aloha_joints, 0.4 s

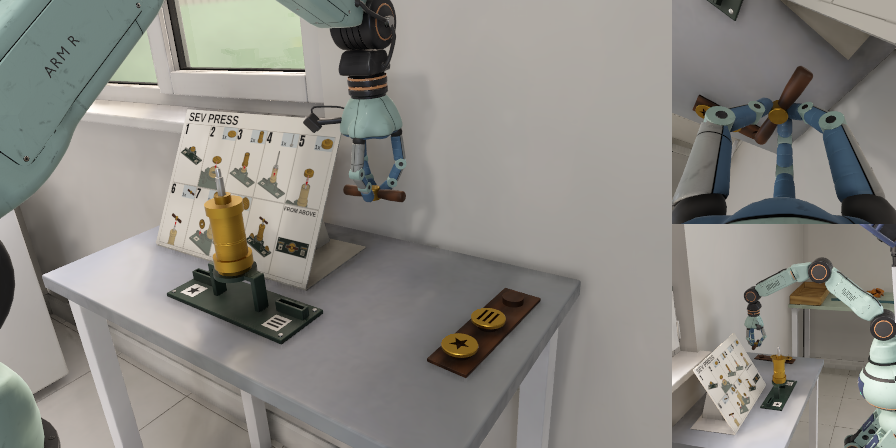R joints 7 36 73 1 61 -3, 586 -80 177, 2 -1 -100, 100 -8 2, 13, tips 0 -23 147, 8 6 146, -8 6 146. Torso joints 269. Base. Camera -165 -443 470, 79 47 -39, 48 -88 -8
[0.131, 0.634, 1.277, 0.012, 1.069, -0.052, 0.09, 0.000, -0.023, 0.147, 0.008, 0.006, 0.146, -0.008, 0.006, 0.146, 0.269, 0.000, 0.000, 0.000]

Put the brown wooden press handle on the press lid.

[0.013, 0.428, 1.424, -0.003, 1.143, 0.098, 0.00, 0.000, -0.007, 0.140, -0.005, -0.006, 0.136, 0.005, -0.005, 0.136, 0.269, 0.000, 0.000, 0.000]
